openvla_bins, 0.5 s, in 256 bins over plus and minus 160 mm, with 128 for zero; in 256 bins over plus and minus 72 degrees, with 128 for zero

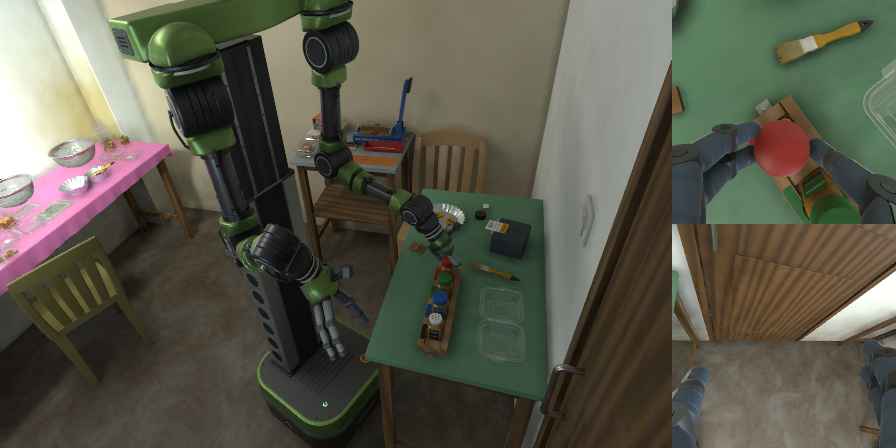R 30 221 865, 52 85 -2, -40 22 -89, 126, tips 0 -75 146, 12 74 147, -12 74 147. L 368 120 1391, 40 56 73, 50 54 -68, 39, tips 0 28 145, 12 -28 146, -12 -28 146. Base. Camera 1091, -11 -79 -61

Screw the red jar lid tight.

128 128 128 128 128 128 255 128 128 128 128 128 128 128 128 128 126 128 130 136 178 167 44 128 122 126 128 133 127 128 132 127 128 128 128
